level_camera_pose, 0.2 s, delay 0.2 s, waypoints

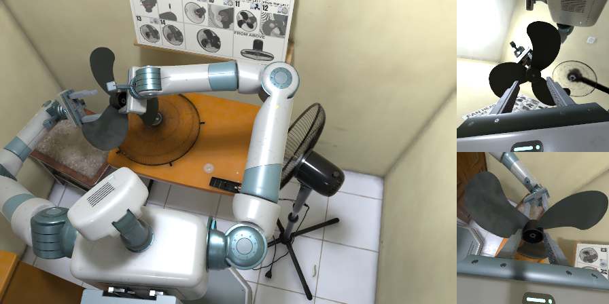R -363 1106 724, -51 81 31, 4 -34 94, 59. L -469 1174 753, 84 -50 -21, 30 75 -59, 74. Base. Camera 2259, -3 90 44, 100 3 0
R409776431449581531504466594059 L383794438584450479530575441074 B500500500

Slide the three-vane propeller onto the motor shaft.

R409776431449581531504466594049 L393788436584450479530575441074
